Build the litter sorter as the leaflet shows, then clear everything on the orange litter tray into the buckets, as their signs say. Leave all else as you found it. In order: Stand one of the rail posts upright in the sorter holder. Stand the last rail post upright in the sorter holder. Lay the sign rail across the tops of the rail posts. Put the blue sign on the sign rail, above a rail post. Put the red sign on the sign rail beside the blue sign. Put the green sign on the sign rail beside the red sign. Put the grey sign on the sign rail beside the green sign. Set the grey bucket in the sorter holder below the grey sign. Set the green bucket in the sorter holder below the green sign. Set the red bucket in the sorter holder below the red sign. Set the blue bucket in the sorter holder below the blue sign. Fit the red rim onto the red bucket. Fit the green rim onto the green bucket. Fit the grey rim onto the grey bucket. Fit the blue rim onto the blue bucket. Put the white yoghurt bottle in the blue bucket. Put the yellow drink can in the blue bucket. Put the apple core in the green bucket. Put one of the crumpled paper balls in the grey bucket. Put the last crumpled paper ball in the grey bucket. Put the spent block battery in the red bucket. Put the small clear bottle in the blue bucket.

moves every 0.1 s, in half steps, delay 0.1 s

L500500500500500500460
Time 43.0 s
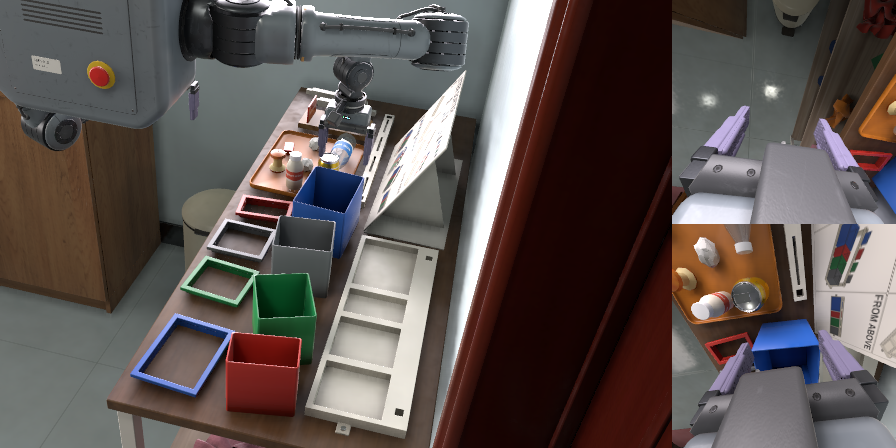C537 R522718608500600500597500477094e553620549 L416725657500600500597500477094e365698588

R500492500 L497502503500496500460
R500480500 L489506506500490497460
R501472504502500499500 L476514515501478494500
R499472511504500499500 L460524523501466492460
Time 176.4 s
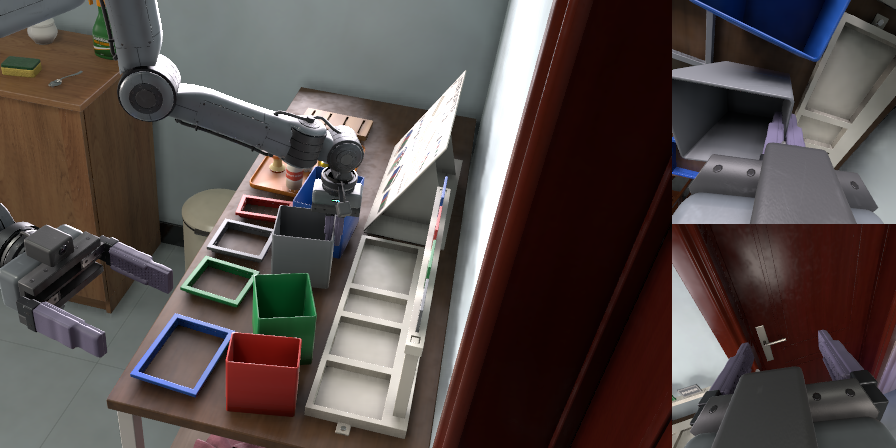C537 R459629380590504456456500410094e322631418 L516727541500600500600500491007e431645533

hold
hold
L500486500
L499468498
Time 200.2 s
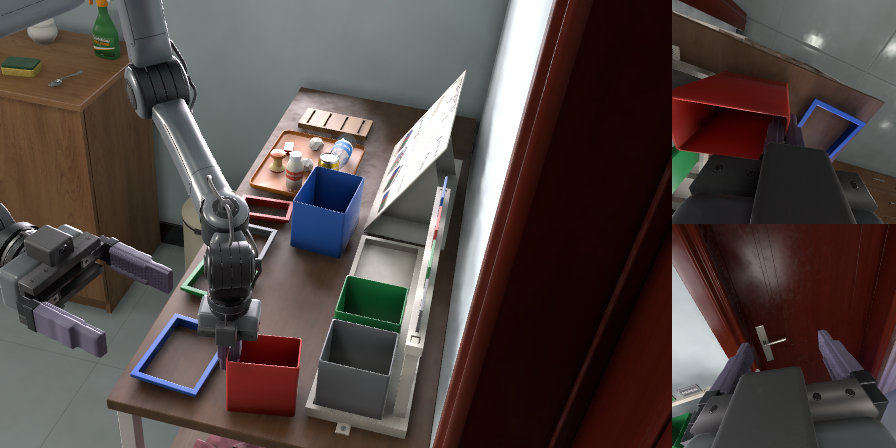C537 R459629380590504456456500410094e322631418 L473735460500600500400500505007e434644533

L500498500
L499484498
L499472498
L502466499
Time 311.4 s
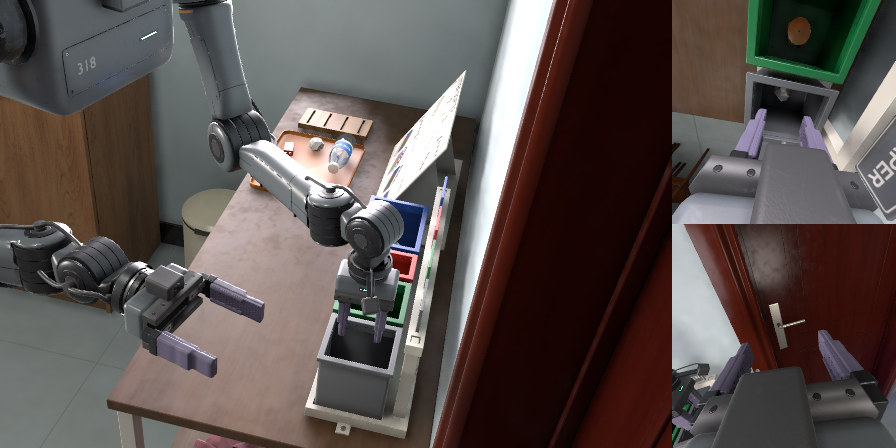C537 R482658401589504455455500411094e345661441 L527716466501600500598499481049e469668534

L512484612500470500500
L513490625500468500500
L512492628501466502500
L512492628501464502500
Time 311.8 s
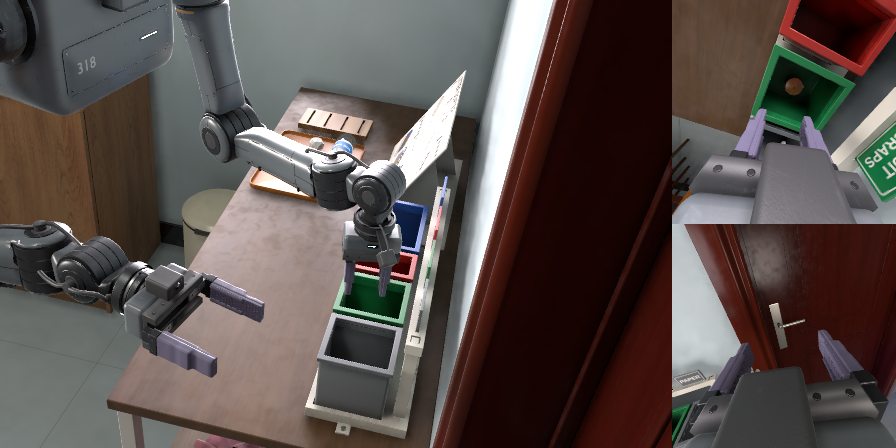C537 R482659401589504455455500411094e345661441 L529713491500600500600500504049e464672548

L511494629500462500500
L508498631500460500500
L506500630503456500520
L505502628503452500500
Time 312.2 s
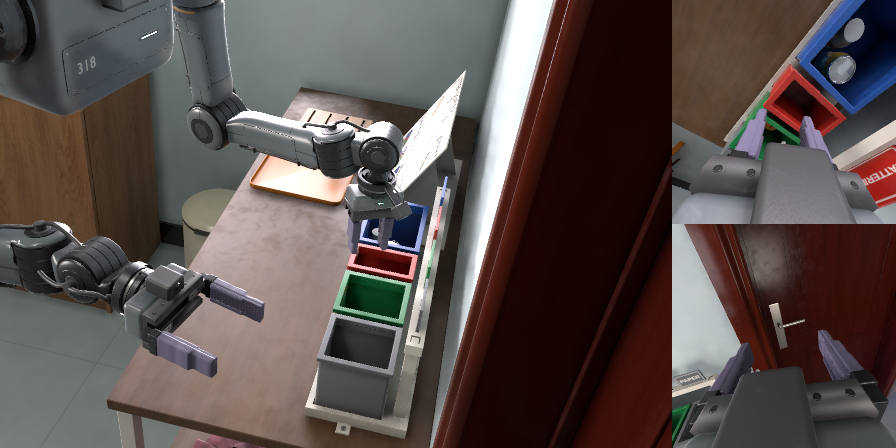C537 R482659401589504455455500411094e345661441 L531712520500600499594500533049e456674562

L502502628500448500500
L498504629500446500500
L498506629501444502500
L499506631503442500500
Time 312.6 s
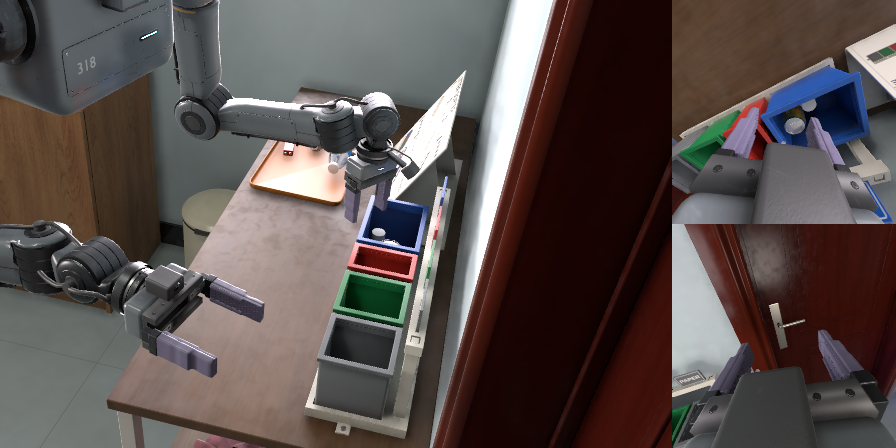C537 R482659401589504455455500411094e345661441 L532712549500600499574500568069e448674570

L498508629502440499500
L495508629500440500500
L492510629501438502500
L495510629503438500500e508498506
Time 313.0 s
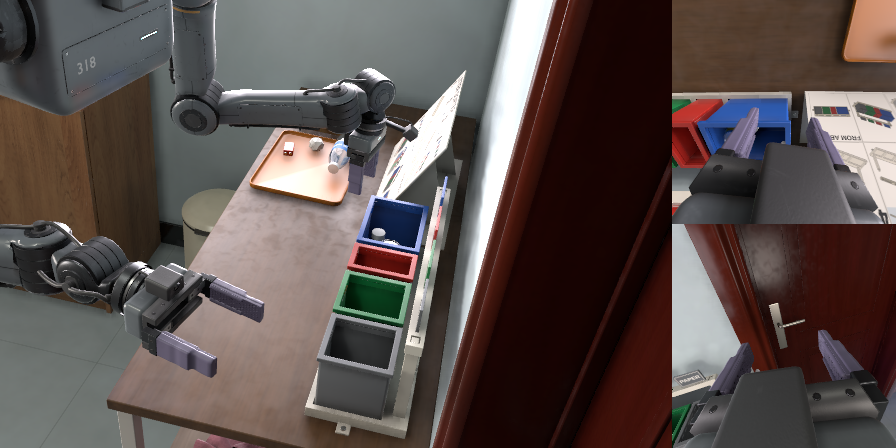C537 R482658401589504455455500411094e345661441 L531713578500600499536501593069e445673573

L492512629503438500500
L488514627500440500500
L488514630500444500500
L487516628501446502500
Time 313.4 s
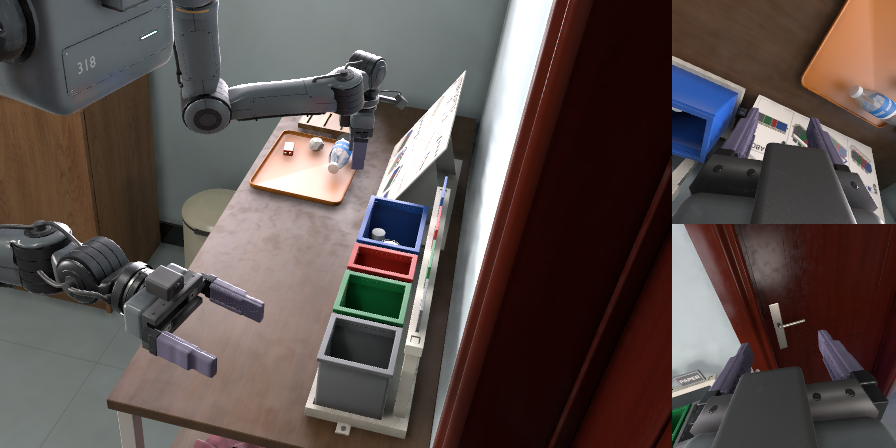C537 R482658401589504455455500411094e345661441 L528716606500600500490500600069e448673575

L484516628501450502500
L480518626500454500500
L476522624502460499500
L469526622503468500500
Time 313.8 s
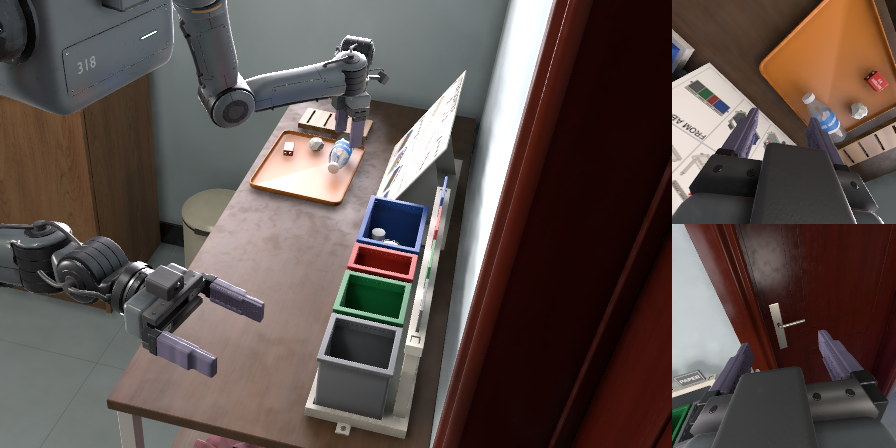C537 R482658401589504455455500411094e345661441 L524719635500600499455501589069e458671579

L462532620501478502500
L455536615501488502500
L453538609
L452538599
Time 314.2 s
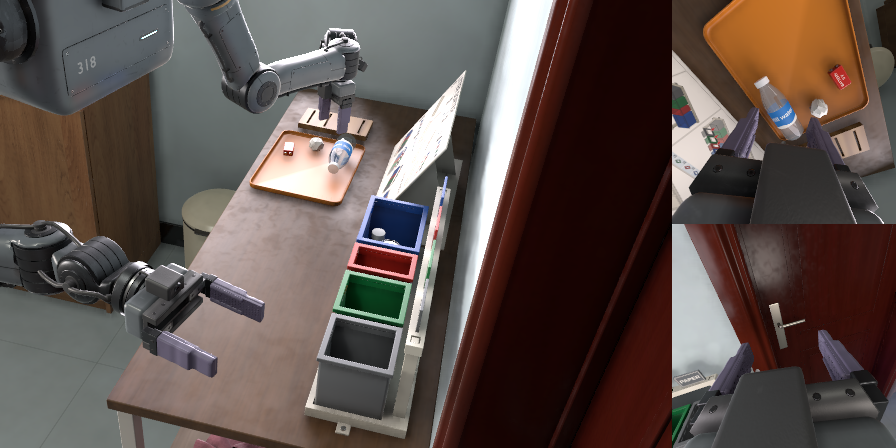C537 R482658401589504455455500411094e345661441 L515726661500600500442500581069e470666587

L461536579
L477532553
L489526527
L498522510
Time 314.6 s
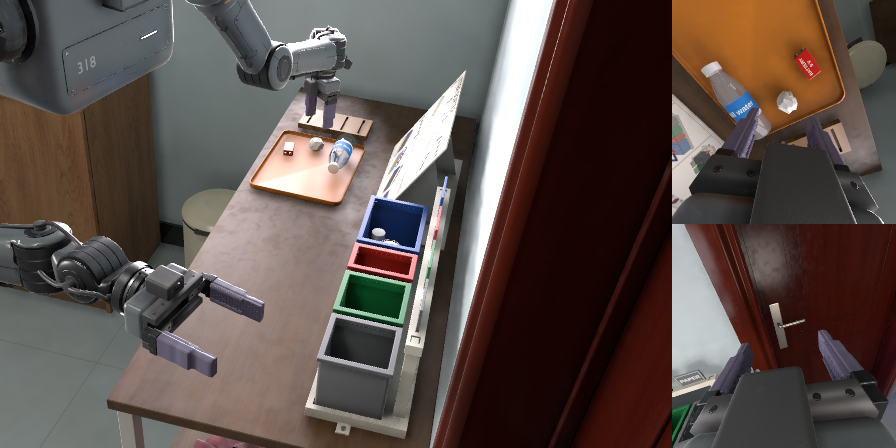C537 R482659401589504455455500411094e345661441 L508733677500600500442500582069e476659597

L501514502
L500508500
hold
hold
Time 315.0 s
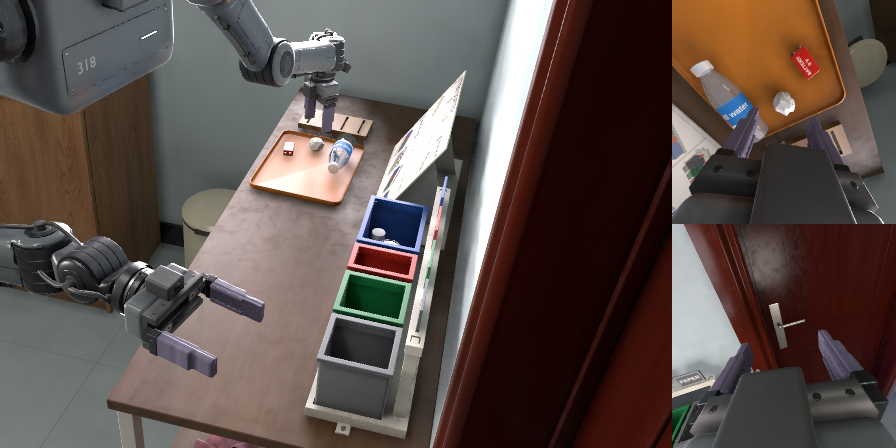C537 R482658401589504455455500411094e345661441 L507736677500600500442500582069e477658598

hold
L500510500
L500522500e500500503
L500536503
L498550504
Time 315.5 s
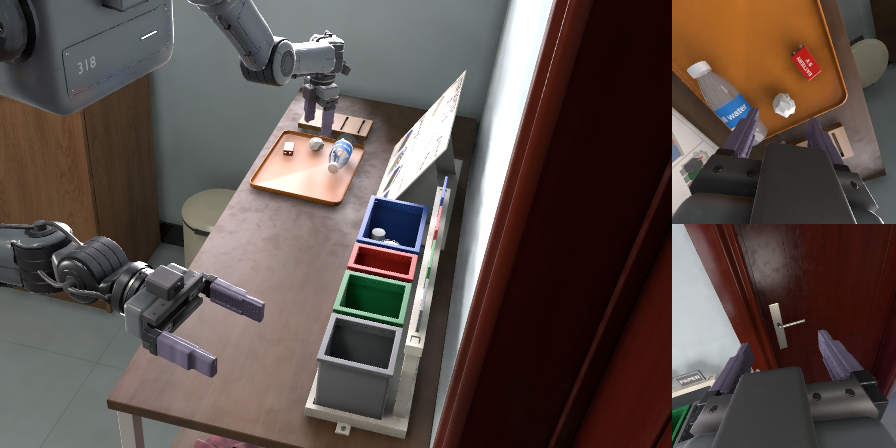C537 R482659401589504455455500411094e345661441 L508738677500600500443500582069e477657599

L501554504
L501552502
L500538500
L500524500
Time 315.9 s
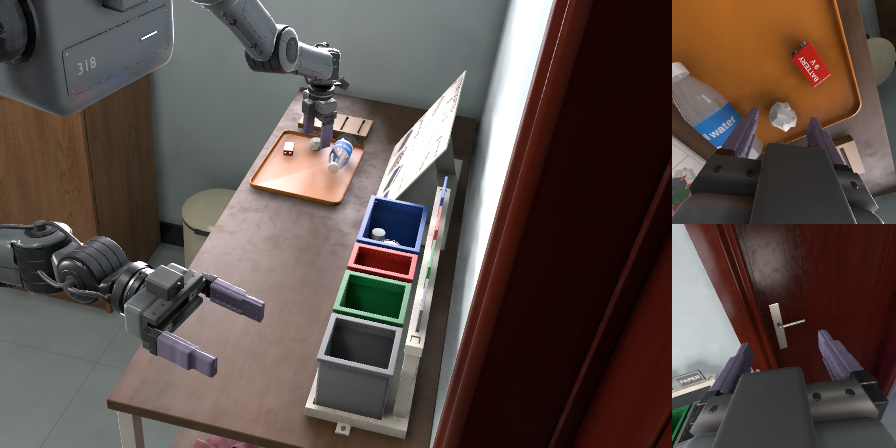C537 R482658401589504455455500411094e345661441 L507749678500600500442500582069e479652605

L500512500
hold
hold
L500500500499500498460
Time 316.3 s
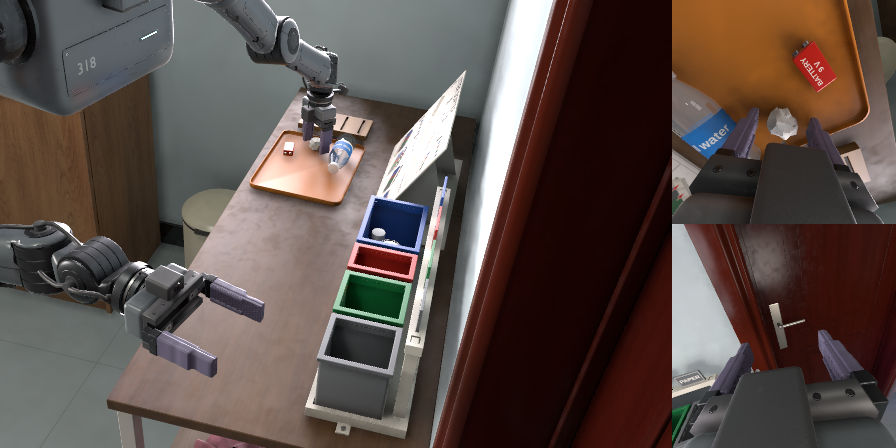C537 R482658401589504455455500411094e345661441 L507753678500600500442500582069e479650608

L500500500499500498460
L498500501500500500460
hold
L500500500500500500460
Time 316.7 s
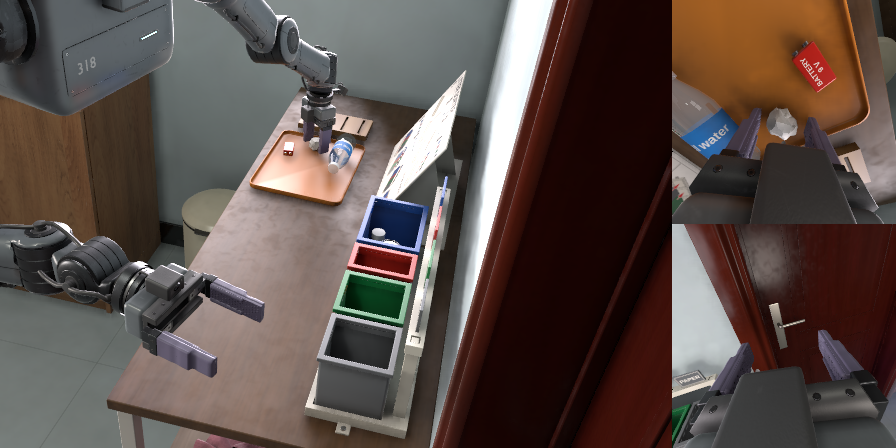C537 R482658401589504455455500411094e345661441 L507753678500600500442500582056e479650608

L500500500500500500460
L500500500500500500490
L500500500500500500490
L500498500500500500490
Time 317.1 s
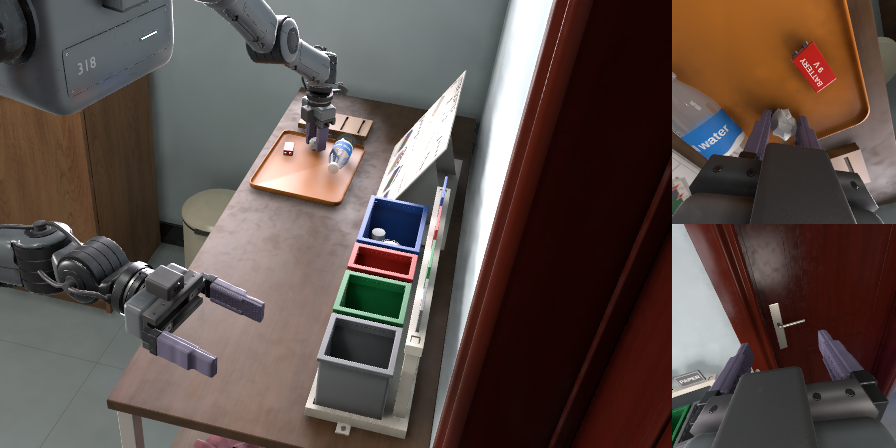C537 R482658401589504455455500411094e345661441 L507753678500600500442500582036e479650608

L500492500500500500490
L500486500500500500490
L500474500500500500490
L502466499
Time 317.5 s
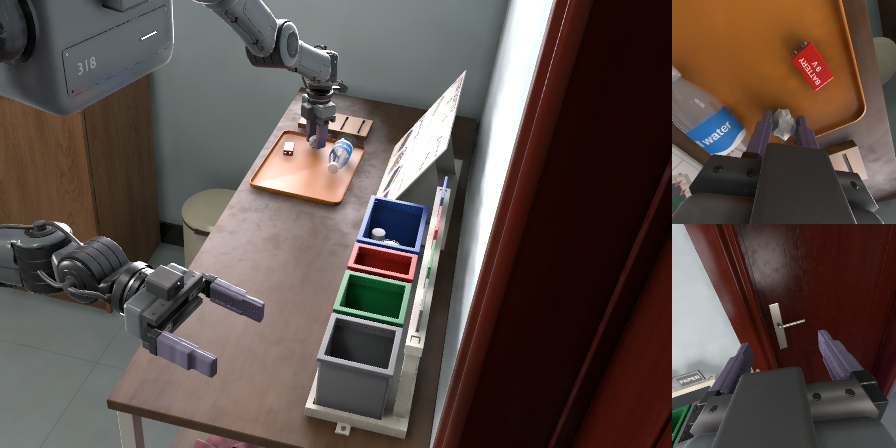C537 R482658401589504455455500411094e345661441 L507751678500600500442500582033e479651606

L502472499500500500490
L500482500500500500490
L498490501500500500490
L500498500500500500490
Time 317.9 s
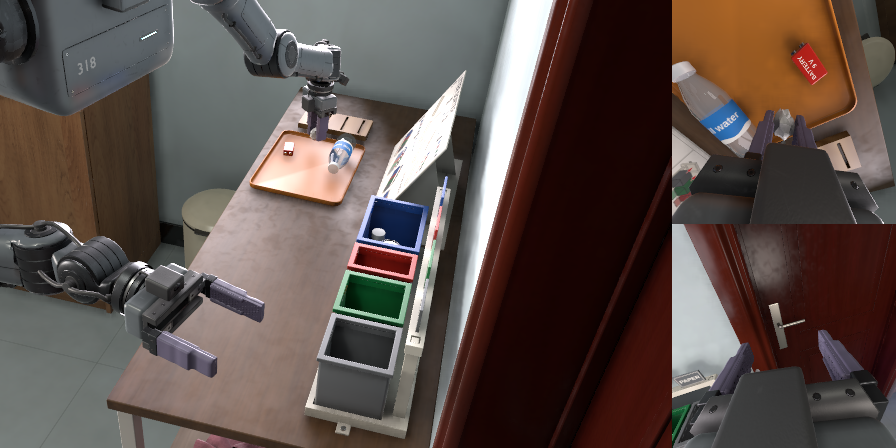C537 R482658401589504455455500411094e345661441 L507745678501600500442500582029e478655602

hold
L500500500
L499498498
L499490493500504500500
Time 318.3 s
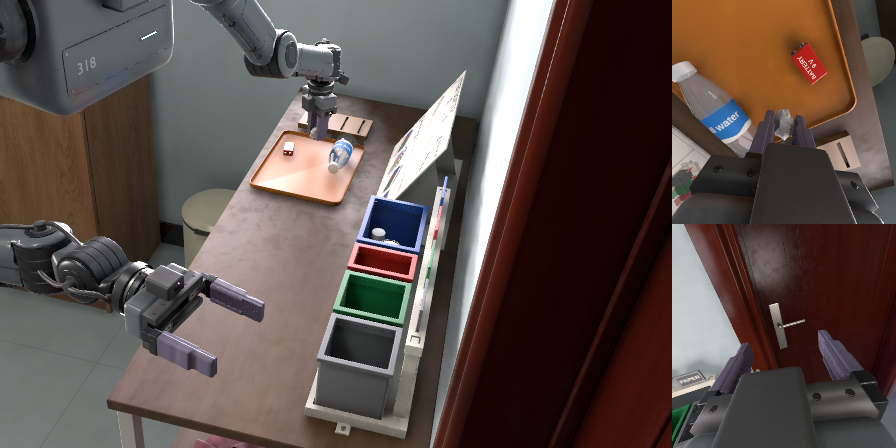C537 R482658401589504455455500411094e345661441 L507745678501600500442500582028e478655602

L502480480500510500500
L502470452500524503500
L504466421500538503500
L507466396500550500500
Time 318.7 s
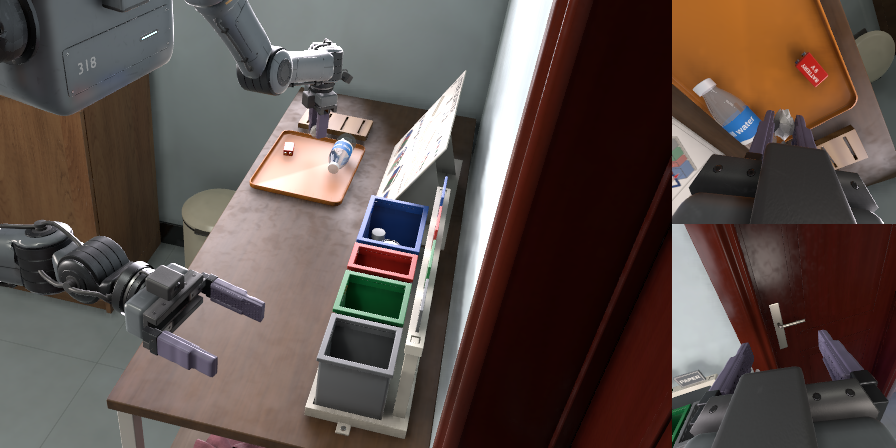C537 R482659401589504455455500411094e345661441 L508739671500600501454499589028e476661594

L508468381497558500500
L507470374497558500500
L507470374498554501500
L507472374498550501500
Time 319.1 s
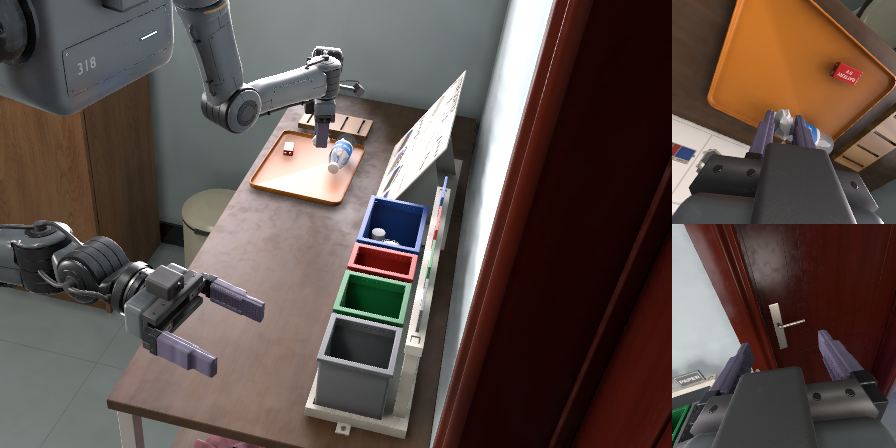C537 R482658401589504455455500411094e345661441 L510732645500600501494499600028e461672575

L507474374497544500500e426510439
L507476374497538500500
L506476373498534501500
L507476374498530501500
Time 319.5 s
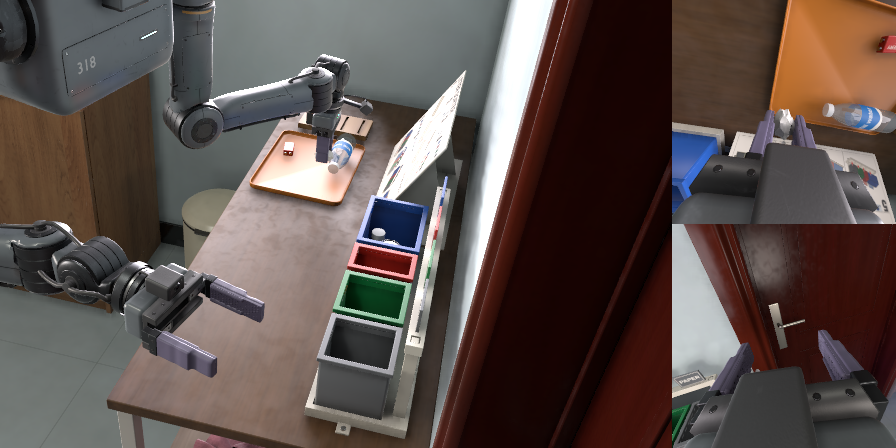C537 R482658401589504455455500411094e345661441 L511726617500600501526499597028e444674562

L506476376498526501500
L507476374499522498500
L506478373499520498500
L506478373498518501500
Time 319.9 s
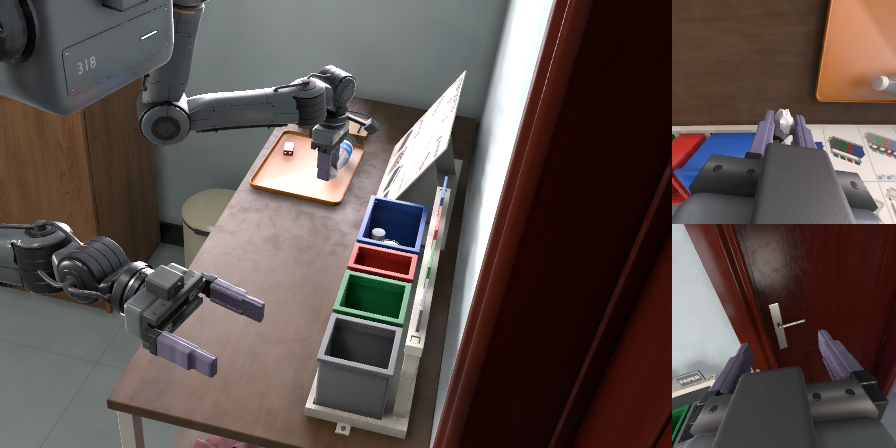C537 R482658401589504455455500411094e345661441 L513720589501600501544499590028e430673561

L507478374498518501500e486494530
L510480375498522501500
L510482372497524500500
L512484373499526498500
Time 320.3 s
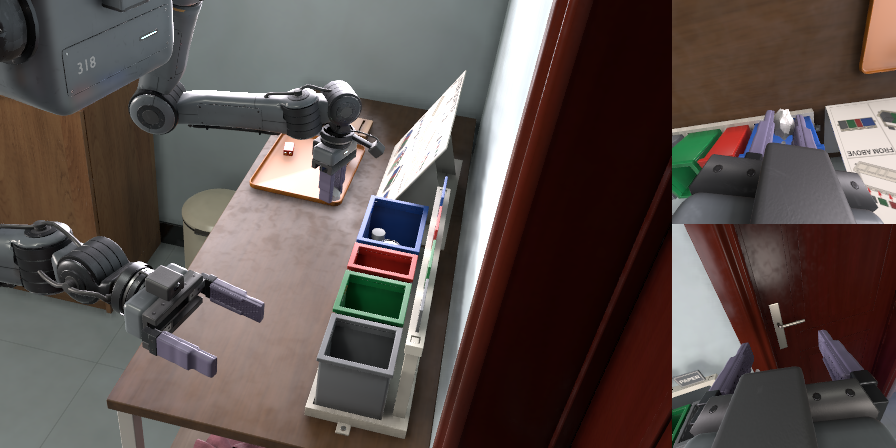C537 R482658401589504455455500411094e345661441 L515716561500600501557500582028e426671569

L513486372500530500500
L513490372498534501500
L515492371498538501500
L515492371498542501500
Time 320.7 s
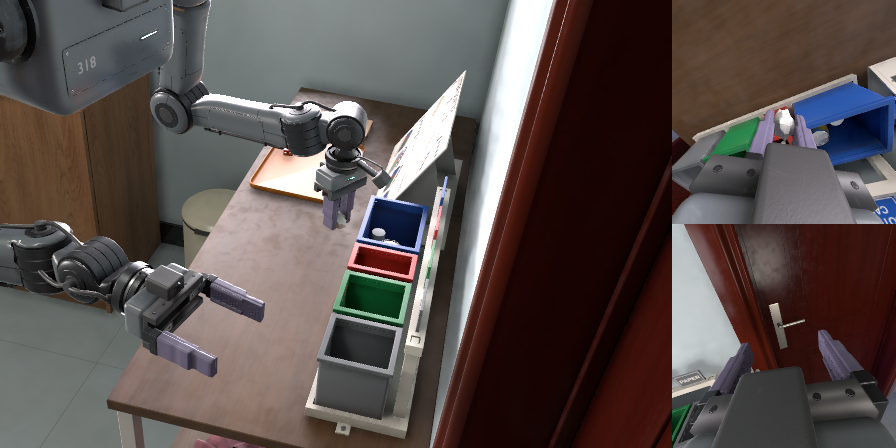C537 R482658401589504455455500411094e345661441 L517713533500600500575500566028e436673573

L517494374500544500500
L519498373500548500500
L519500373500552500500
L519500373497554500500
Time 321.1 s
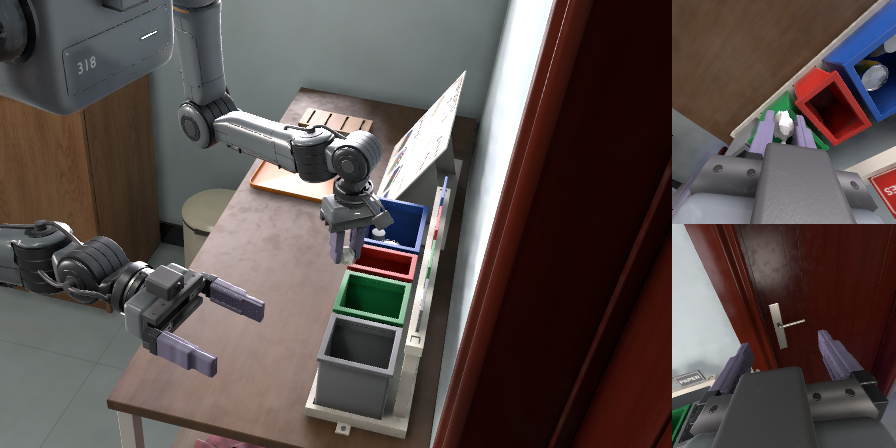C537 R482658401589504455455500411094e345661441 L521712505500600501593500536028e451674563

L520502374497554500500
L520504377500554500500
L519504382500550500500
L514506405497540500500
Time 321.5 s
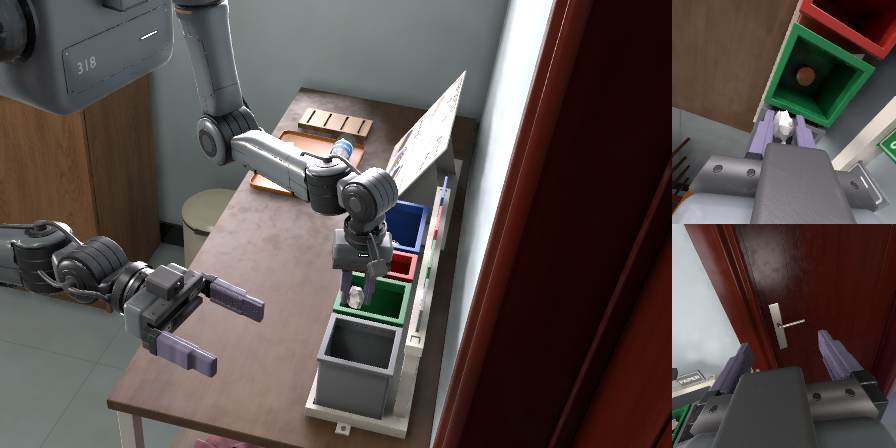C537 R482658401589504455455500411094e345661441 L525712478500600501600500496028e463672545

L509510433497530500500
L505520465500518500500
L504532486
L503554497
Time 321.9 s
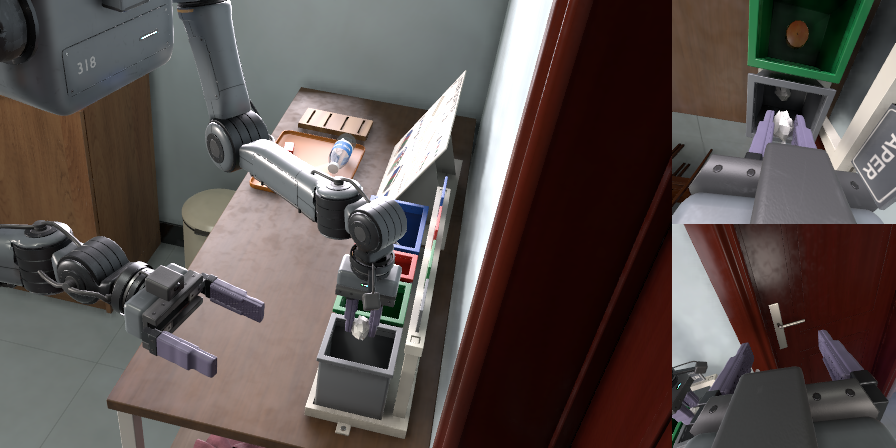C537 R482658401589504455455500411094e345661441 L527716465500600501597500477028e468668533

L500578503
L498590501
L500586500
L500564500
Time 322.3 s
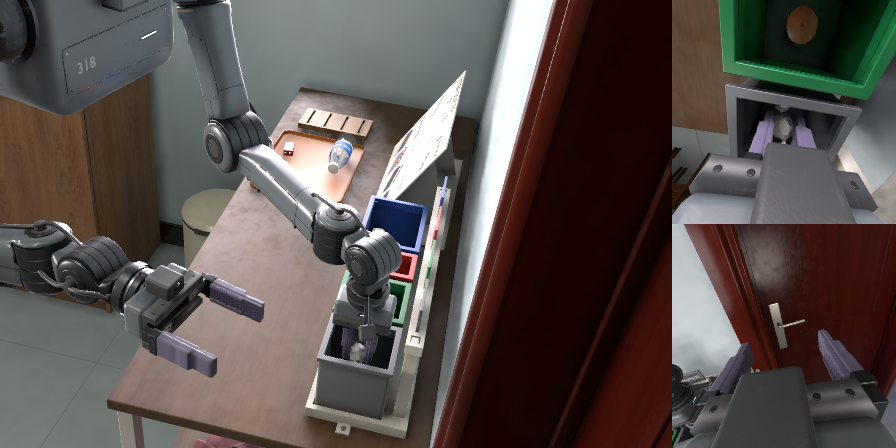C537 R482659401589504455455500411094e345661441 L527733465499600501597501477028e468668532

L500540500
L500518500
hold
hold
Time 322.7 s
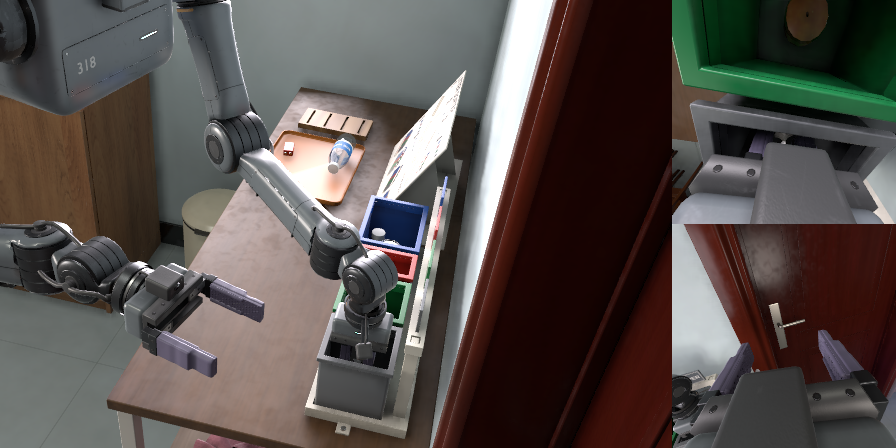C537 R482658401589504455455500411094e345661441 L527740465500600500597500477028e468667531

hold
L498500501500500500522
hold
hold
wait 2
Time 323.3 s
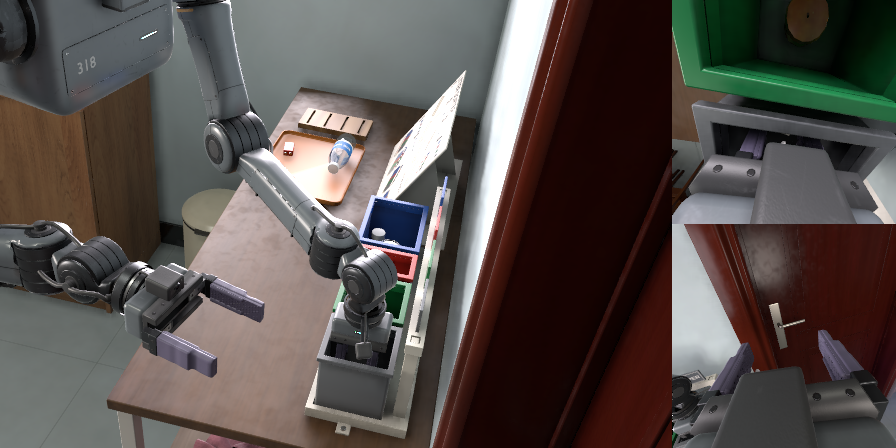C537 R482658401589504455455500411094e345661441 L527740465500600500597500477049e468668531

hold
L500498500
L500486500
L500470500
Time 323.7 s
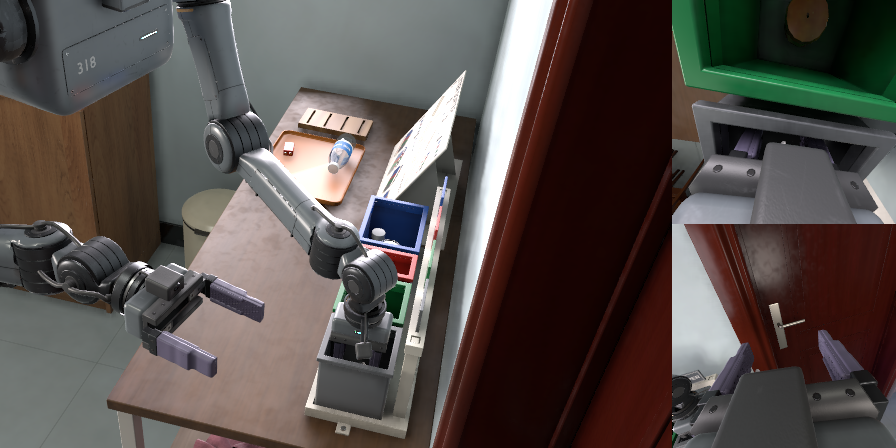C537 R482658401589504455455500411094e345661441 L527740465500600500597500477050e468668531

L502442499
L502420499
L502418499
L500430503
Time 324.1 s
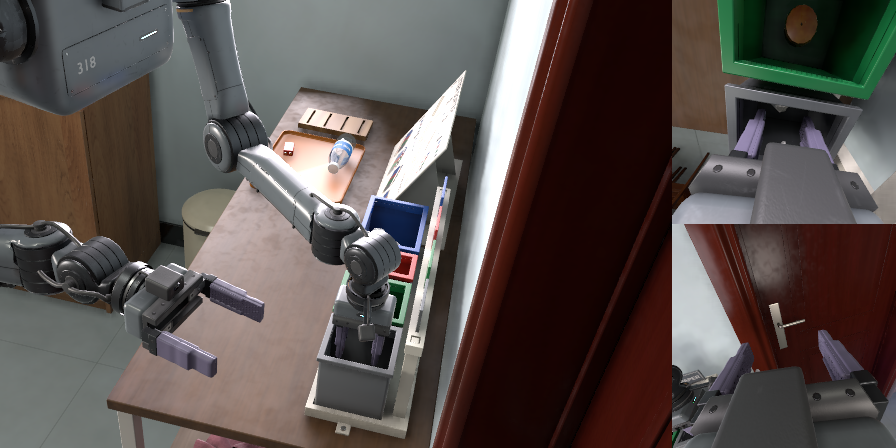C537 R482659401589504455455500411094e345661441 L527730465500600500597500477050e467668533

L500450516500496500500
L501468533500490500500
L501476567501478502500e479516538
L501478595501468502500e469520554
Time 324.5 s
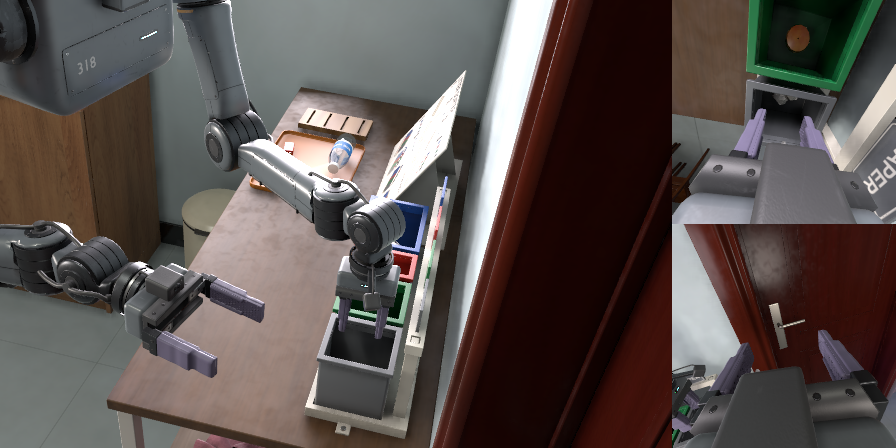C537 R482658401589504455455500411094e345661441 L527716468500600500598500481050e467669536

L502482615500462500500e464518566
L503484622500460500500e464514569
L503486625501458502500e463512568
L501488627501458502500e460508562
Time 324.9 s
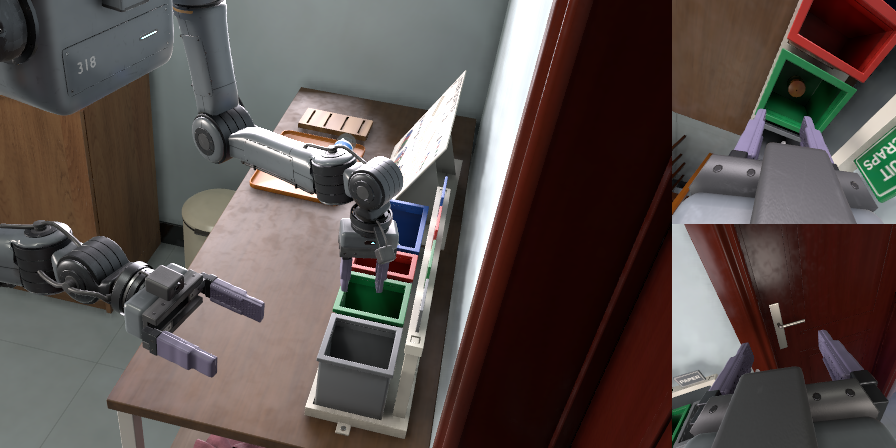C537 R482658401589504455455500411094e345661441 L528712492500600500600500508050e459673550

L500494628502458499500e456504557
L498498629502458499525
L495502629501456502500
L493506626501456502500
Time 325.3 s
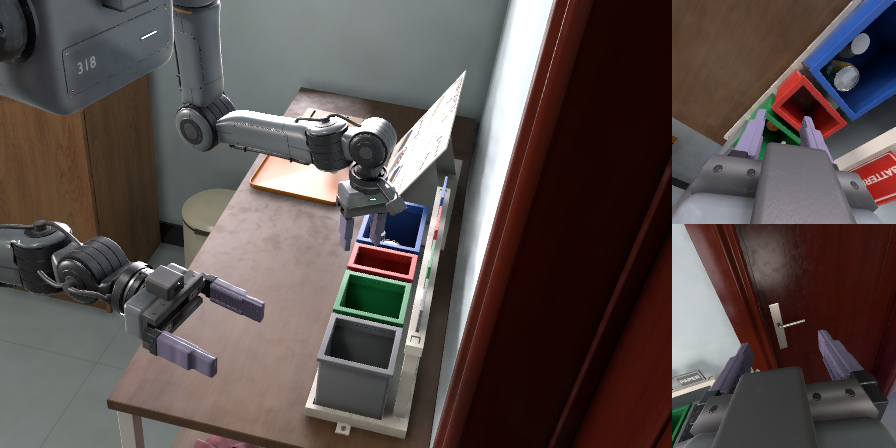C537 R482658401589504455455500411094e345661441 L527710521501600500592500540050e449674562

L490510625502456499500
L488514627502454499500
L487520625501454502500
L486522624501456502500
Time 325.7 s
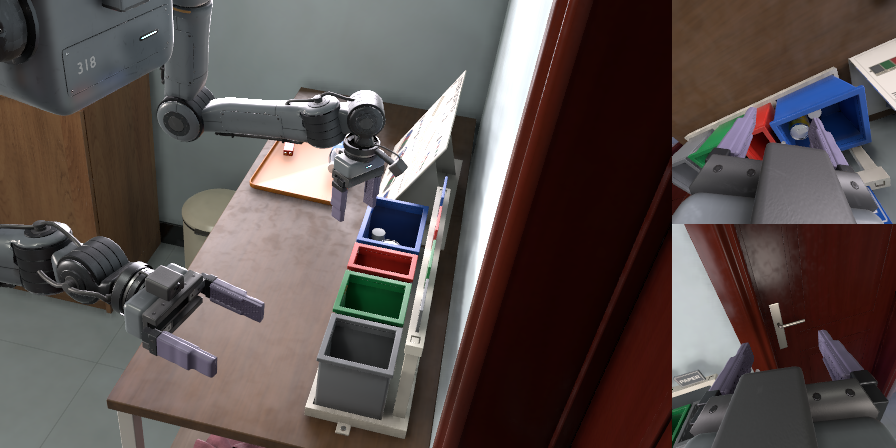C537 R482659401589504455455500411094e345661441 L525711549500600500573500569075e439674568

L483524623500456500500
L480526623502458499500
L477526623503462500500
L476526621501466502500
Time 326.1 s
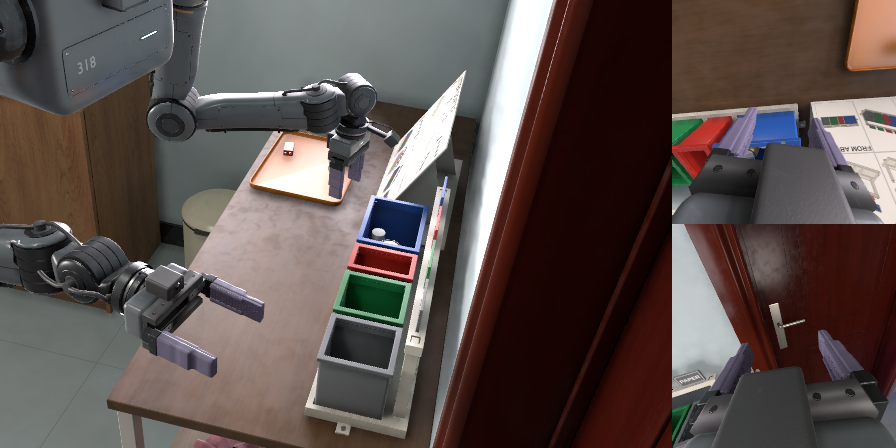C537 R482658401589504455455500411094e345661441 L521716576500600500546500589075e434673565

L473524621500470500500
L468524621502472499500
L465524620503476500500
L463522619501482502500
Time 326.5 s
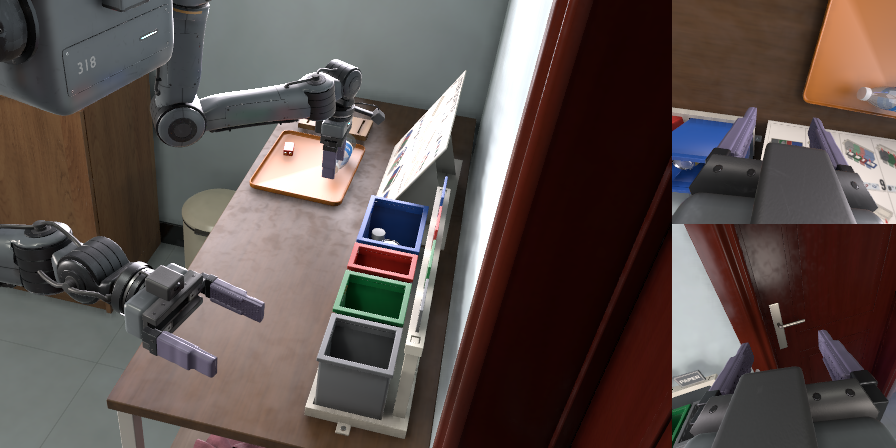C537 R482658401589504455455500411094e345661441 L516721600500600500526500597075e437674562

L461520619500486500500
L458520618500490500500
L455522618501492502500
L454520616501494502500
